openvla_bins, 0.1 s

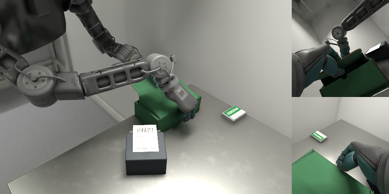R 143 58 875, 8 60 79, 76 48 -44, 0, tips 14 44 123, 22 53 126, 4 51 125, -12 51 122. L 38 -45 936, 48 87 -12, -39 34 86, 13, tips 15 -33 124, 21 -60 125, 4 -61 125, -12 -59 122. Camera 630, 0 -80 -60

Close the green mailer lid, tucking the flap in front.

128 128 128 128 128 128 0 128 128 128 128 128 128 128 128 128 128 128 128 127 120 123 134 125 132 38 128 129 128 128 127 128 128 127 128 128 128 128
